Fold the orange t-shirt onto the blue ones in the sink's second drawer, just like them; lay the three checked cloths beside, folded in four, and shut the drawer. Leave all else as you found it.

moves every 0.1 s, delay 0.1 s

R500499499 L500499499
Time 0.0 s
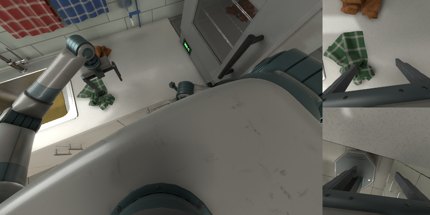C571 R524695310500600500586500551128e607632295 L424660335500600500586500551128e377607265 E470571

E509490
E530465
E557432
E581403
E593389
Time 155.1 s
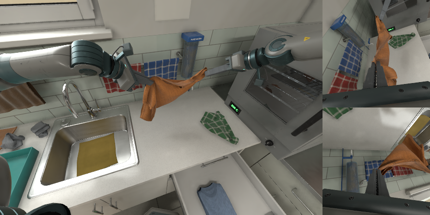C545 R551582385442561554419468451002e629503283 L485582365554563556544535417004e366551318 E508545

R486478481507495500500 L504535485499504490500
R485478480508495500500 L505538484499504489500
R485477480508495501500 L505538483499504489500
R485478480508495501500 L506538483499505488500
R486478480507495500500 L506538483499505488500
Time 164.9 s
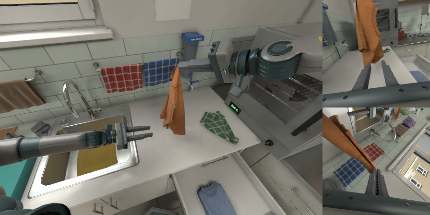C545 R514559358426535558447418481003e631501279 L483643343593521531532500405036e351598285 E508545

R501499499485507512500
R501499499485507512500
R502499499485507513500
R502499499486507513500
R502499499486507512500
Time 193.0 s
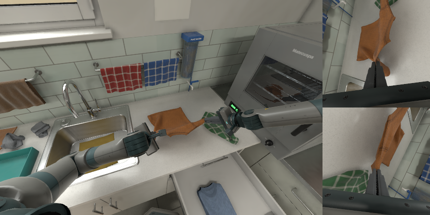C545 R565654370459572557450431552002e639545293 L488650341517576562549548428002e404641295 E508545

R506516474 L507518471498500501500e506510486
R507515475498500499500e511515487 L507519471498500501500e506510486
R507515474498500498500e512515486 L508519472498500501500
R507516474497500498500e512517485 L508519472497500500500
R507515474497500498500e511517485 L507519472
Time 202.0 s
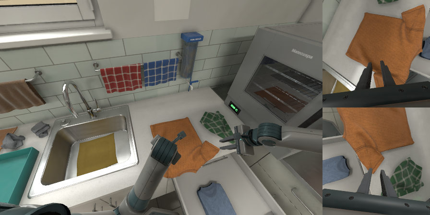C545 R581665336476591532517471594027e655565266 L504659329507587549575528440027e459661252 E508545

R498499499500501500500 L499499499
hold
R499499499
hold
hold
hold
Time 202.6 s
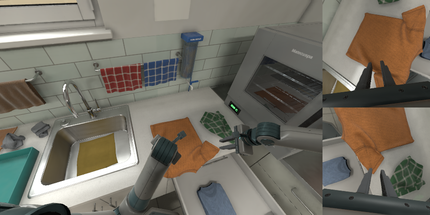C545 R581665336476592532519472594027e655565267 L504659329507587549575528440027e459661252 E508545

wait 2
L500499500
L502499501500500499500
L507499504e502499509
L514500508500500498500e502498515
L521501512500500497500e502497522
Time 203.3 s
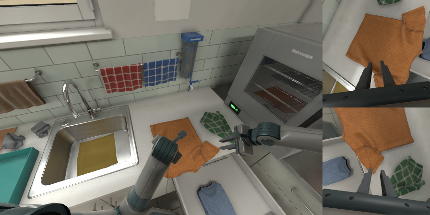C545 R581665336476592532519472594027e655565267 L506659330507587549575528440027e460661253 E508545

L528503516500500496500e502495528
L535504518499500495500e503493534
L541504521498500495500e504490540
L545505523498500495500e506487545
L548506524496499494500e507484549
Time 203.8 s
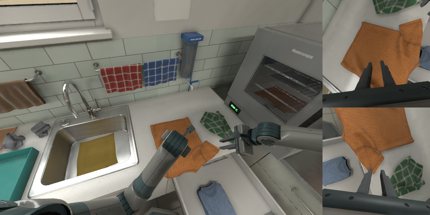C545 R581665336477592532519472594027e655565267 L517660336511587549576524440027e460659264 E508545

L549508524495497494500e508480553
L548509525494496494500e508476556
L545510526493494495500e508472558
L541510528492492496500e509468559
L535510530491489496500e509463559
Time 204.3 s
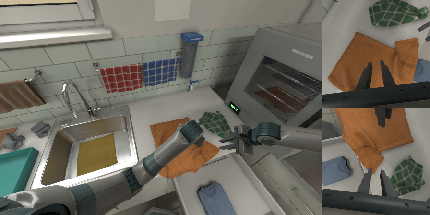C545 R581665336477592532519472594027e655565266 L536664346515589543580515442027e463651284 E508545

L528510532491486497500e509460558
L520508534490483497500e508457556
L513506536491481498500e508454554
L506503539491479499500e507452551
L500500540492477499500e507450548
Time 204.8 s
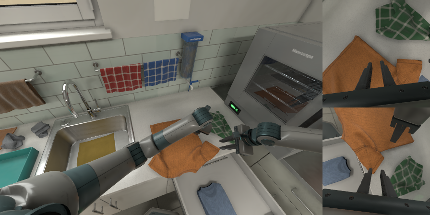C545 R581665336477592532519472594027e655565266 L547668361509594534591506459027e466636306 E508545

L495496542493475499500e506450543
L490492542494474499500e506451538
L487489541495474499500e505453533
L485486539497475498500e505455530
L485485536498477498500e504459525
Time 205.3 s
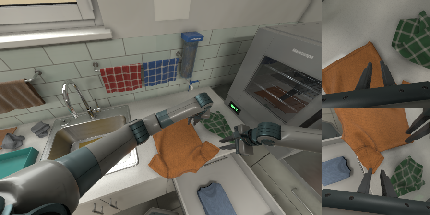C545 R581665336476592532519472594027e655565266 L545667377500596527600503492027e469617323 E508545

L485484532498479498500e504463520
L486485528499481498500e505468516
L488486523499484498500e504473513
L490488517500488499500e504479509
L493491511500492499500e504486506
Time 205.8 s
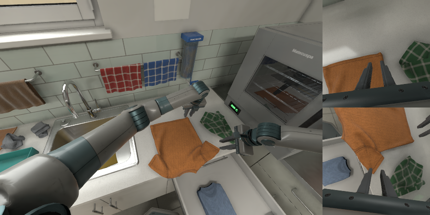C545 R581665336476592532519472594027e655565266 L540662389495597524598500519027e469603331 E508545

hold
hold
hold
hold
R498500500499503500500 L498501500
R497501501497507501500 L499503500
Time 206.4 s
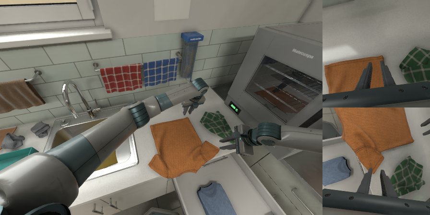C545 R581665336476592532519472594027e655565266 L539660391494597523597500524027e469600332 E508545

R496503503495512501500 L499506501
R496505504493517502500 L501508502
R496506505492520502500 L501510503
R496506505491521502500 L501510503
R495506505491521502500 L501510503
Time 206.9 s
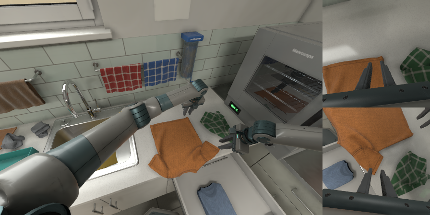C545 R580666337480593529535479591027e654566270 L539663393494597523597500524027e470600332 E508545

R495506504491521502500 L501510503
R495506504491521502500 L501511503
R495505505491521502500 L501511503
R494505504491521502500 L501510503
R495506504491521502500e489504518 L501510502
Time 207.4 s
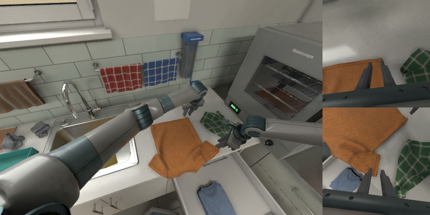C545 R578669339484596523560491580027e650569276 L540667394494597523597500524027e473600330 E508545

R495505503493518502500e490502516 L501508502
R496503503494514501500e492501513 L500507501
R497501501496509501500
hold
hold
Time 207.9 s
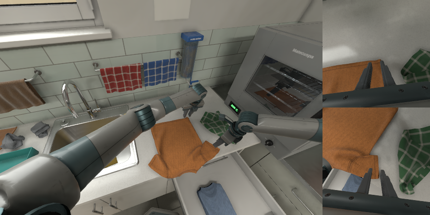C545 R577671341487598517576499565027e646570281 L541671395494597523597500524027e476601329 E508545

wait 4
L498498499
hold
hold
R499502499 L500501499
R500505499 L501504499
R501510500 L503509499
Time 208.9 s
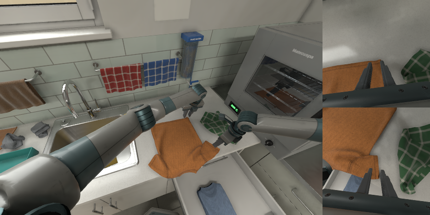C545 R577672341487598516578501563027e646570282 L541672396494597523597500524027e476601329 E508545

R501513500501500499500 L504513499
R502515500 L505515499
R502516500 L506515499
R501514499 L504513499
R500511500 L504510499
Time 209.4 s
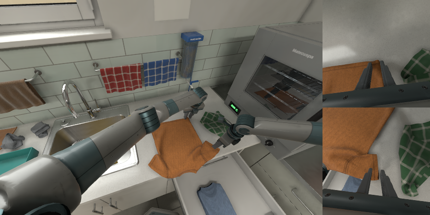C545 R578677341487598516578500563027e645573282 L543677396494597523597500524027e480601327 E508545

R500506500 L501506499
hold
L499500498
hold
hold
hold
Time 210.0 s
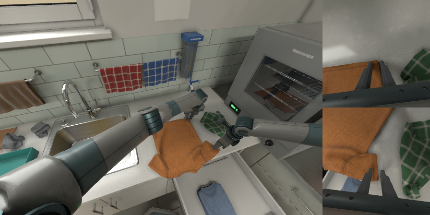C545 R578680341487598516578500563027e645575282 L545680396494597523597500524027e483601326 E508545

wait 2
R498499499 L498499498
R498500499 L498500499
R498501499 L498501499
R499502499 L498502499
R499502499 L498502499
R499502499 L498502499500499500500
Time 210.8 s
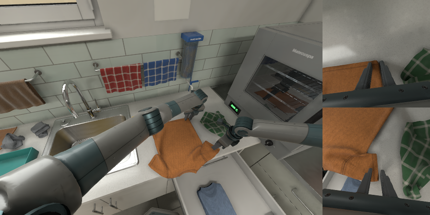C545 R578681341487598516578500563027e645575282 L545681396494597523597500524027e484601325 E508545

R498501500 L498501499
L498500499
hold
hold
R499499499
hold
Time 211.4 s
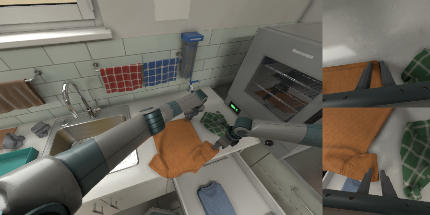C545 R578681342487598516578500563027e645576283 L545681397494597523597500525027e485600325 E508545

hold
R498499499500500500495 L497500498500500500495
R497500498 L496500498
R496500497500500500492 L494500498500500500492
R496501497 L493501498
R496501497500500500496 L493501498501500500496
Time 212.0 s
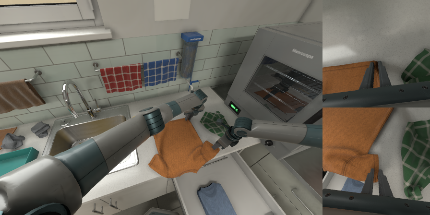C545 R578681341487598516578500563014e644576283 L544681397494597523597500525014e485600325 E508545

R496501497 L493501497
R495501496500500500497 L494501497500500500497
R495501496 L494502497
R496501496500500500495 L494502498500500500495
R497501497 L493502498
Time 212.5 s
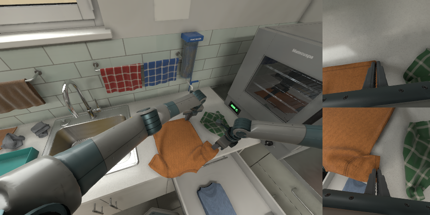C545 R576681341487598516578500563002e644576283 L543681396494597524597500525003e482602326 E508545

R497502497
L495502498
hold
hold
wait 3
R498497498500501499500 L497500498500500499500
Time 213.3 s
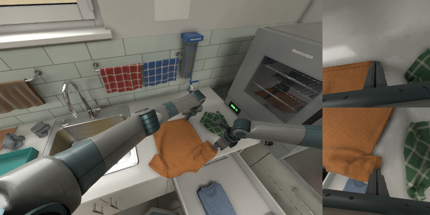C545 R576682340487598517578500563002e644576283 L542681396494597524597500525003e480603326 E508545

R497491498501502499500 L496497498500500498500
R496483498502504499500 L496493498500500497500
R494475498503505499500 L496489498500500496500
R491472497503506499500 L496486497500500496500
R488471496503506499500 L495485496501500496500
